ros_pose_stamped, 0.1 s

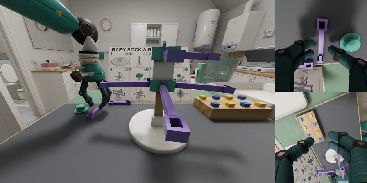R 434 -383 312, 0 -1 -100, -95 30 0, 27, tips 0 -23 145, 12 22 147, -12 22 146. L 515 157 47, 0 1 -100, 16 99 1, 28, tips 0 23 145, 12 -22 146, -12 -22 147. Base. Head 0 20. Camera 201 0 210, 94 0 -34, 0 -100 0
right_pose: {position: {x: 0.4343, y: -0.3832, z: 0.3120}, orientation: {x: 0.592, y: -0.806, z: 0.001, w: 0.003}}
right_gripper: {position: 0.0272}
right_thumb: {thumb_x: 0.0000, thumb_y: -0.0225, thumb_z: 0.1450}
right_index: {index_x: 0.0115, index_y: 0.0219, index_z: 0.1466}
right_middle: {middle_x: -0.0115, middle_y: 0.0217, middle_z: 0.1463}
left_pose: {position: {x: 0.5152, y: 0.1566, z: 0.0468}, orientation: {x: -0.078, y: -0.997, z: -0.003, w: 0.002}}
left_gripper: {position: 0.0275}
left_thumb: {thumb_x: 0.0000, thumb_y: 0.0228, thumb_z: 0.1452}
left_index: {index_x: 0.0115, index_y: -0.0216, index_z: 0.1465}
left_middle: {middle_x: -0.0115, middle_y: -0.0220, middle_z: 0.1467}
base: {forward: 0.0000, left: 0.0000, turn_left: 0.000}
head: {pan: 0.000, tilt: 0.351}

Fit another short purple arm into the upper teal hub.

right_pose: {position: {x: 0.4342, y: -0.3832, z: 0.3124}, orientation: {x: 0.592, y: -0.806, z: 0.001, w: 0.003}}
right_gripper: {position: 0.0270}
right_thumb: {thumb_x: 0.0000, thumb_y: -0.0226, thumb_z: 0.1450}
right_index: {index_x: 0.0115, index_y: 0.0220, index_z: 0.1465}
right_middle: {middle_x: -0.0115, middle_y: 0.0218, middle_z: 0.1462}
left_pose: {position: {x: 0.5155, y: 0.1568, z: 0.0305}, orientation: {x: -0.078, y: -0.997, z: -0.003, w: 0.000}}
left_gripper: {position: 0.0276}
left_thumb: {thumb_x: 0.0000, thumb_y: 0.0223, thumb_z: 0.1452}
left_index: {index_x: 0.0115, index_y: -0.0215, index_z: 0.1464}
left_middle: {middle_x: -0.0115, middle_y: -0.0215, middle_z: 0.1466}
base: {forward: 0.0000, left: 0.0001, turn_left: 0.000}
